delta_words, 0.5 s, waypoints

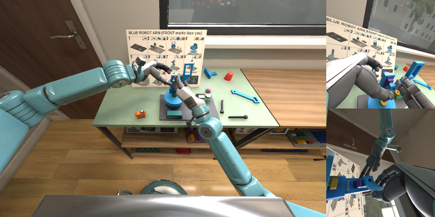R 79 297 367, -3 -2 100, -73 -68 -3, 20, tips 15 26 124, 24 61 126, 7 62 125. L 26 304 401, 87 50 -1, -1 -1 -100, 74, tips 15 -3 124, 24 -91 126, 7 -92 125. Base. Camera 1275, 0 80 59, 100 0 0

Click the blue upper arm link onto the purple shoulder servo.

R away 3 close 15t502520494i498489497m499491496 L right 3 down 2 away 1 close 4t500497500i500502500m500503500 B500500500
